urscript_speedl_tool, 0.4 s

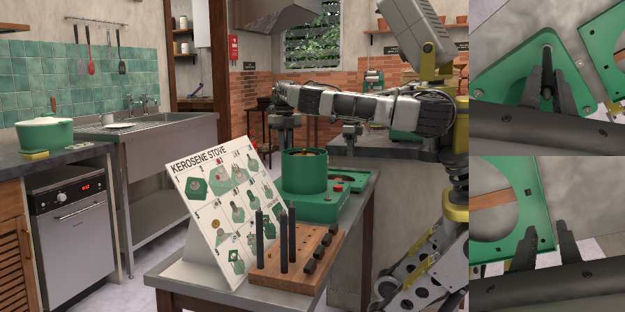R 468 339 1635, 0 100 0, 45 0 89, 26. L 172 268 1426, 0 100 0, 95 0 31, 15. Base. Camera 1207, -1 20 98, 100 4 0

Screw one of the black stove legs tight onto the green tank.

speedl(in_tool([0.000, 0.000, 0.000, 0.00, 0.00, 0.00]), a=5) # right
rq_move(194) # right
speedl(in_tool([0.000, 0.000, 0.000, 0.00, 0.00, -1.27]), a=5) # left
rq_move(185) # left
set_base([0.000, 0.000, 0.000])
